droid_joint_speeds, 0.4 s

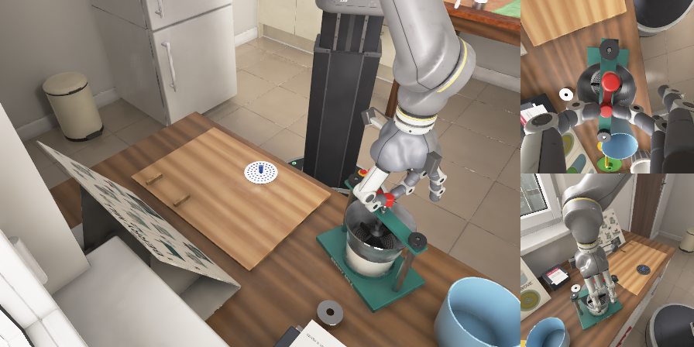R joints 14 59 36 87 -57 56 -108, 666 105 945, 0 0 -100, -64 77 0, 16, tips 0 -22 157, 30 94 176, 0 17 159, -30 96 176. Torso joints 902. Base. Camera 1193 -23 1461, -72 -16 -68, -22 98 -1

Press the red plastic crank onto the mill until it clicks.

[0.00, 0.04, 0.00, -0.01, -0.02, -0.02, -0.07, 0.99, 0.000, 0.000, 0.000, 0.000, 0.000, 0.000, 0.000, 0.000, 0.000, 0.000, 0.000, 0.000, 0.000, 0.000, 0.000, 0.000]
